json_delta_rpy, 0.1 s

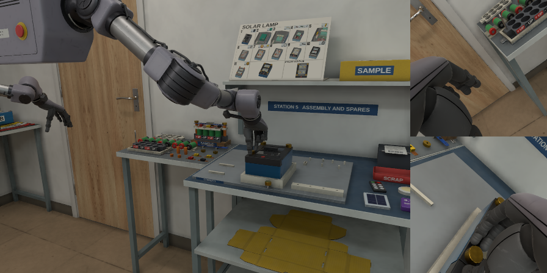R 420 -532 127, -1 0 -100, 99 12 -1, 28, tips 15 25 124, 22 68 125, 5 68 125, -11 40 66, -27 38 59. L 274 360 178, 0 0 -100, -100 0 0, 96, tips 15 12 123, 26 -105 124, 5 -106 125, -16 -106 122, -40 -102 103. Base. Camera -634 -919 451, 85 47 -23, 48 -88 -3

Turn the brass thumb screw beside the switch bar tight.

{"right": {"position": {"x": 0.1, "y": -0.8, "z": 0.3}, "rotation": {"roll": -0.1, "pitch": 0.3, "yaw": 9.3}}}
